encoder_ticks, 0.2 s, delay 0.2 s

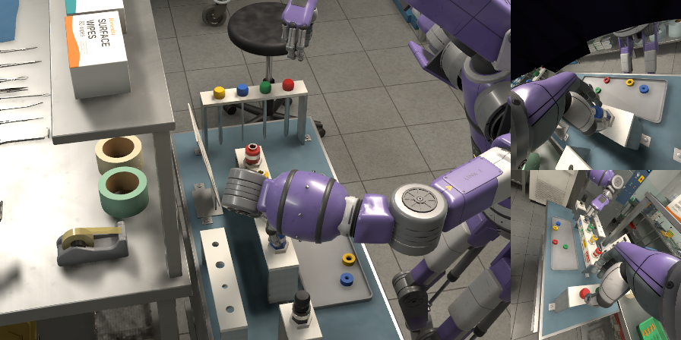R joints 149 87 -100 118 118 -78 -22, 375 -288 274, 0 -1 -100, 56 83 0, 40, tips 15 19 124, 24 74 125, 6 74 126, -9 41 66. L joints 114 32 -91 61 128 -98 -100, 520 150 149, 0 -1 -100, 66 75 -1, 27, tips 23 -26 123, 24 -65 125, 6 -71 125, -10 -43 56. Torso joints 464. Base. Camera 772 1155 1268, -15 -72 -68, -98 19 1
3738,3040,909,3388,3389,1162,1802,40,15,19,124,24,74,125,6,74,126,-9,41,66,3342,2410,1015,2737,3504,931,915,27,23,-26,123,24,-65,125,6,-71,125,-10,-43,56,464,0,0,2048

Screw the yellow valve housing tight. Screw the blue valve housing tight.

3738,3040,909,3388,3389,1162,1802,40,15,19,124,24,74,125,6,74,126,-9,41,66,3341,2407,1015,2734,3503,928,908,40,14,-19,124,24,-74,125,6,-74,125,-10,-40,64,464,0,0,2048
